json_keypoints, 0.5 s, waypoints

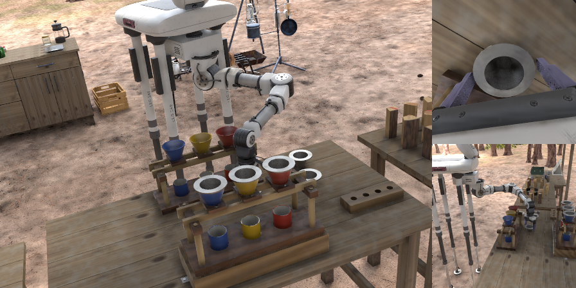R 721 -147 47, 0 0 -100, 54 -84 1, 110. Base. Camera 1988 -958 1010, -79 43 -45, 53 84 -12
{"arm": {"points": [720.9, -146.3, 166.9, 686.2, -92.5, 46.4, 756.8, -201.3, 47.3]}, "base": [0.0, 0.0, 0.000]}

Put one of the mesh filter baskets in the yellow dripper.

{"arm": {"points": [720.8, -146.6, 171.3, 691.0, -100.3, 50.9, 751.8, -194.0, 51.7]}, "base": [0.1, -0.2, 0.000]}
